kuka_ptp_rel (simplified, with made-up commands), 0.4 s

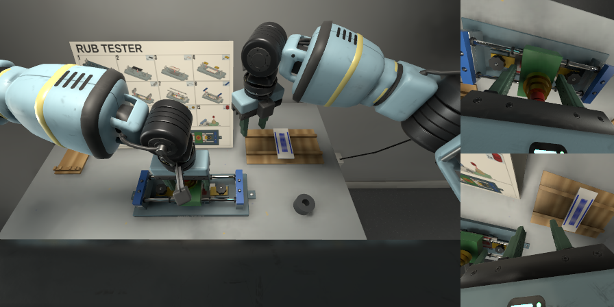R joints 106 19 -83 88 82 -95 39, 520 -62 121, 0 0 -100, 48 -88 0, 47. L joints 120 30 -110 123 -94 73 93, 373 101 72, 0 1 -100, 0 100 1, 74. Torso joints 434. Base. Head 0 56. Camera 170 0 513, 56 0 -83, 0 -100 0

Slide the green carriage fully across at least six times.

R: PTP_REL {A1 -0.03, A2 -0.01, A3 -0.01, A4 -0.06, A5 -0.01, A6 0.02, A7 -0.05}
L: PTP_REL {A1 -0.05, A2 -0.08, A3 0.03, A4 -0.08, A5 -0.01, A6 0.01, A7 -0.01}
L: GRIP(36.1)
